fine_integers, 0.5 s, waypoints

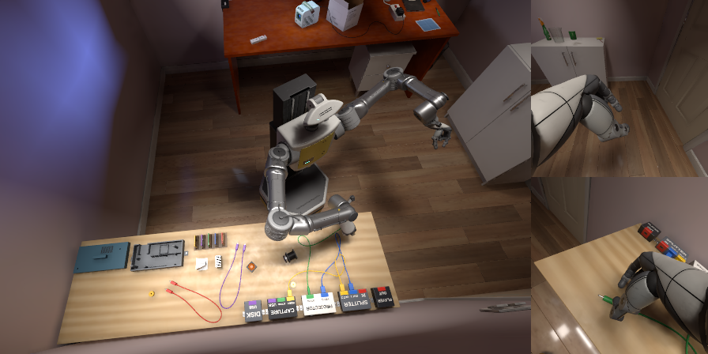R 528 -75 46, -12 18 -98, 99 -6 -13, 10, tips 17 32 123, 18 69 124, 7 47 80, -11 43 71. L 470 542 242, 55 -15 -82, -26 -97 1, 16, tips 15 -28 134, 16 -74 136, 7 -47 80, -11 -43 71. Base. Camera 624 -586 1335, -40 21 -89, 52 85 -3
52825,-7516,4627,-21451,-19902,-526,996,1655,3180,12265,1827,6920,12410,702,4673,7991,-1071,4331,7123,46995,54167,24166,28961,-3744,9120,1611,1488,-2807,13400,1606,-7361,13571,691,-4715,7990,-1059,-4319,7114,0,0,0

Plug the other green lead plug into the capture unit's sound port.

52201,-7293,273,-22298,-20187,-1807,995,1672,3248,12263,1822,6896,12408,700,4681,8010,-1073,4341,7080,47001,54172,24158,28961,-3744,9118,1569,1510,-2805,13403,1639,-7240,13560,683,-4737,8006,-1062,-4361,7069,-3,2,0
